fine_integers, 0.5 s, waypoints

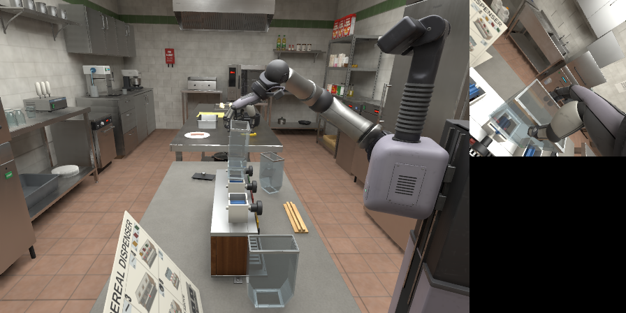R 517 87 377, 7 -2 -100, 92 39 6, 52, tips 13 8 105, 20 72 105, 6 72 105, -8 36 47. Base. Camera 241 835 563, 34 -88 -33, -93 -37 2
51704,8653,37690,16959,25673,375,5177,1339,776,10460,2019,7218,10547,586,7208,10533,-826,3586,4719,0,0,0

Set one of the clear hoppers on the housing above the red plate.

50601,9067,36954,16852,25544,521,3702,1618,4288,9556,1872,5333,10342,526,5217,10022,-821,3510,4792,3,-5,-1
